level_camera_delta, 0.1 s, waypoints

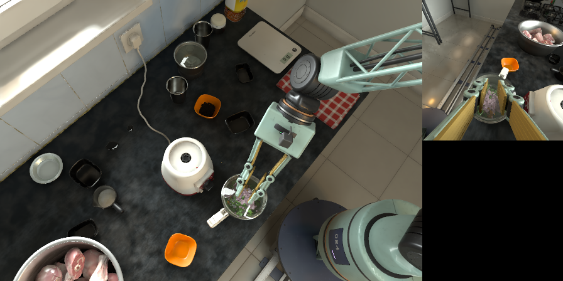R 131 774 155, -36 71 -61, -86 0 51, 25. Base. Camera 966, 4 93 36, 100 -4 0

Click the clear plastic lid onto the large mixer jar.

R498515497501500498486 B500500500
